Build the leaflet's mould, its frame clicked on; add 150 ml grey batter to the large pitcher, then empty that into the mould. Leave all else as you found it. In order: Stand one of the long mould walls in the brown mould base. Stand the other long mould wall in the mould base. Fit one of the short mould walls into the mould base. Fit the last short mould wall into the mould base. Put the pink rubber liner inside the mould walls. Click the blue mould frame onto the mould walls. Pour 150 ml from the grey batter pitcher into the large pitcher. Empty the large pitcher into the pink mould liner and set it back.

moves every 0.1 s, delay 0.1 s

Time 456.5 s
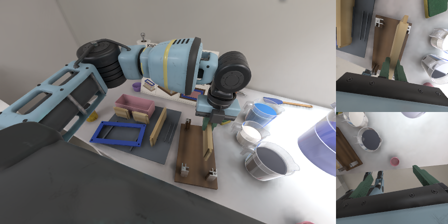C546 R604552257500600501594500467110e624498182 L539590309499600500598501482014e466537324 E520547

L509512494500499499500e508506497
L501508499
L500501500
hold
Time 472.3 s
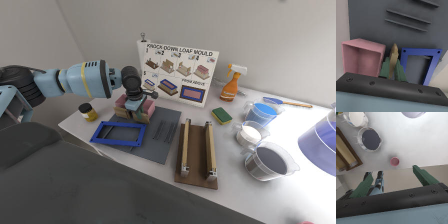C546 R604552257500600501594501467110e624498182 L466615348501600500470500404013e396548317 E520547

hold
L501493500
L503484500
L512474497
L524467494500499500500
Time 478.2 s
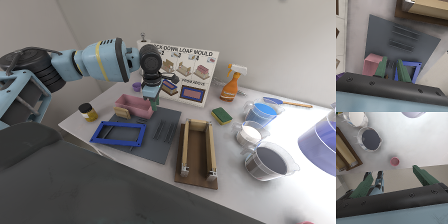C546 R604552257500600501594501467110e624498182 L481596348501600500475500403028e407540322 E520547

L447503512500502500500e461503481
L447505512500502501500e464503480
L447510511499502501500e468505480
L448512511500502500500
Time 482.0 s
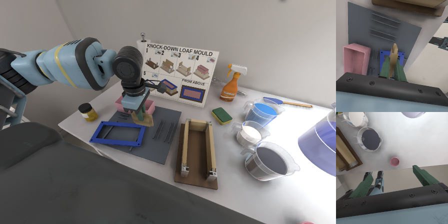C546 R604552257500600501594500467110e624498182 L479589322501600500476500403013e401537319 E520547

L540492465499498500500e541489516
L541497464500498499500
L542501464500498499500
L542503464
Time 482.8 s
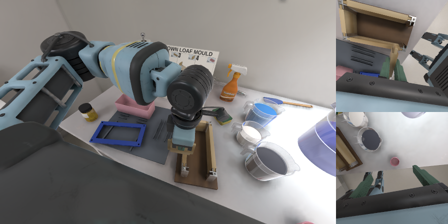C546 R604552257500600501594500467110e624498182 L515589291500600500482500402013e446531327 E520547

L537505468
L524508480500499500500
L511510491
L502507498
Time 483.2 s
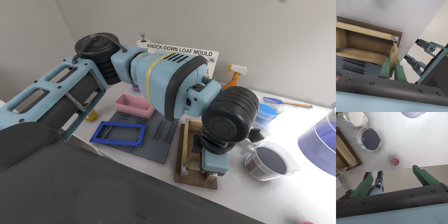C546 R604552257500600501594501467110e623498182 L526593282500600500483500401013e462533325 E520547

hold
hold
hold
L501502500
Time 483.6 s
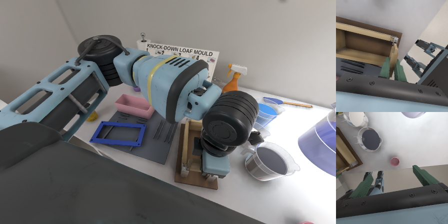C546 R604552257500600501594501467110e624498182 L526593282500600500483500401013e462533325 E520547

L501504500
L500507500
L500510500
L500515499
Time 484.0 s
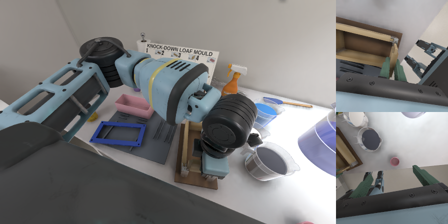C546 R604552257500600501594501467110e624498182 L526596282500600500483500401013e462535325 E520547

L500520500
L500524500
L500527500e502512500
L500525501
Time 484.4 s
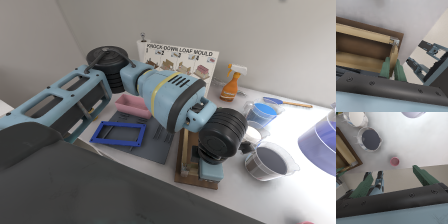C546 R604552257500600501594501467110e624498182 L526607281500600500483500401013e463540325 E520547

L500519501
L500512500
L500506500500499500500
L500503500
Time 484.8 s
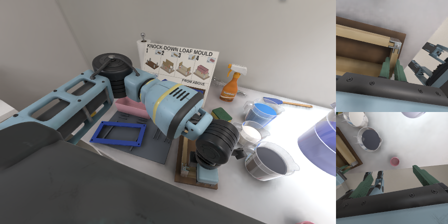C546 R604552257500600501594501467110e624498182 L526613281500600499484499401013e463544325 E520547

hold
hold
L500501501500500500515
hold
hold
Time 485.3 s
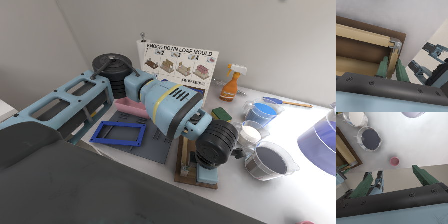C546 R604552257500600501594501467110e624498182 L526613282500600499484499401028e463544325 E520547

hold
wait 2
L500493500
L500484500
L498473501
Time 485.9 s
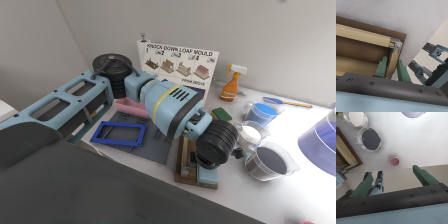C546 R604552257500600501594501467110e624498182 L526611282500600499484499401028e463542325 E520547

L495468506500500500503
L485477520500501500500
L474491533500502500500
L468498539500502500500e452498507
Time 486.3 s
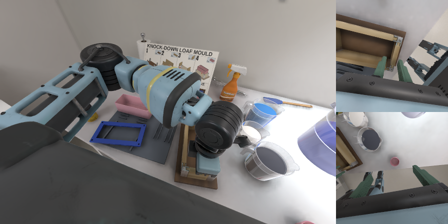C546 R604552257500600501594501467110e624498183 L522600288501600499483500401031e452537328 E520547

L467500541500502500500e452498504
L467500541500502501500e453500501
L468501540500502501503e455502499
L468499541500502500500e457501496
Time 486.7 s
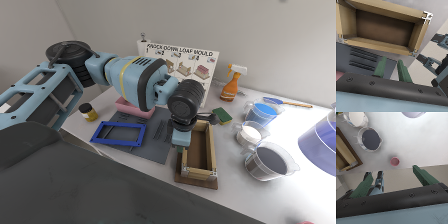C546 R604552257500600501594501467110e624498182 L507600305500600499480499402031e431537328 E520547

L467500541500502500500e459502494
L467499541501502500500
L468500540501502501500
L468501540500502501500
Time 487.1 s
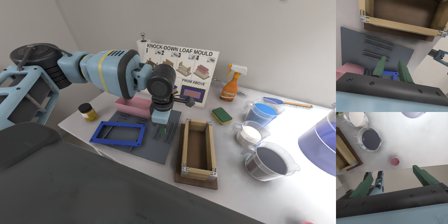C546 R604552257500600501594501467110e624498182 L493600323501600499477499403034e414538325 E520547

L468500541500502500504
L468500541500502500500e476500490
L468500540500502500503e481499491
L468500540501502500500e485500493
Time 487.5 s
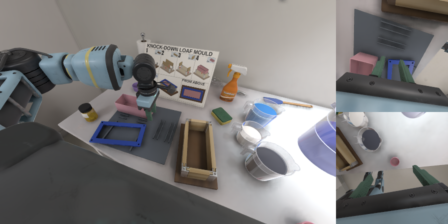C546 R604552257500600501594501467110e624498182 L479600341501600499474499404039e404539321 E520547

L467501540501502501500
L468499540500502501500
L468499540500502500503
L469502538501502500500
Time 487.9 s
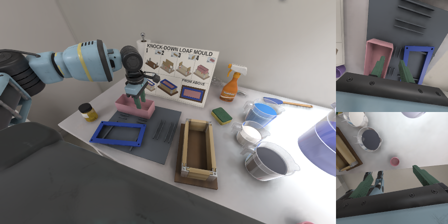C546 R604552257500600501594501467110e624498182 L465600359500600498471499404042e399540318 E520547

L472505534501502500500
L484513521500502500500
L495520507
L500514500e500502500
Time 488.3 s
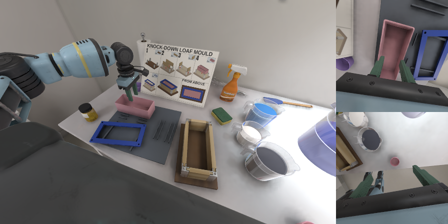C546 R604552257500600501594501467110e624498182 L456604371501600498468499405042e399543318 E520547

L500504499
hold
hold
L500506500
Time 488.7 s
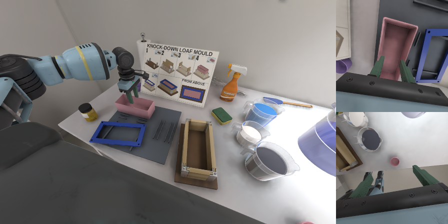C546 R604552257500600501594501467110e624498182 L455606370501600499468499405042e399543318 E520547

L500510500501500500500
L499515500
L499517500
L500515500
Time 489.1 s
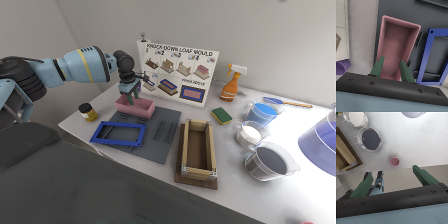C546 R604552257500600501594501467110e624498182 L455611370501600500468500405042e399545318 E520547

L501509501500500500519
L500505500
hold
hold
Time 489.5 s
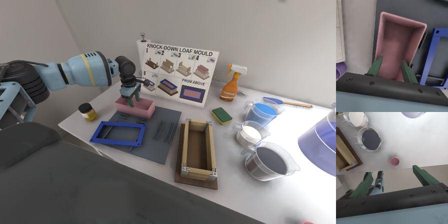C546 R604552257500600501594501467110e624498182 L455615370501600500468500405057e399546319 E520547

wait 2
L500493499500501500507
L502486498500502500500
L512479491500506500500
L522478483500511500500
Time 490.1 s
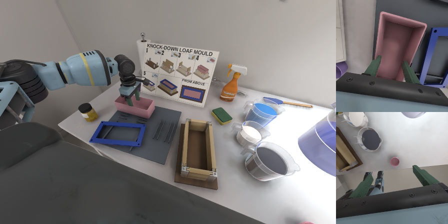C546 R604552257500600501594500467110e624498182 L456611369501600500466500406058e399545318 E520547

L529478477501516500500e507488503
L532481473500518500500e509488504
L534481472500519500500
L535483472500519500500
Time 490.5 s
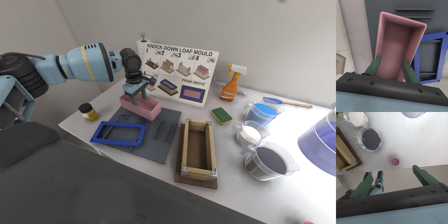C546 R604552257500600501594500467110e624498183 L469603359501600500444500417058e403541320 E520547

L535481472500519500500
L534482472500518500500
L534483472500518500500e521489507
L534485471500519500500e524489507
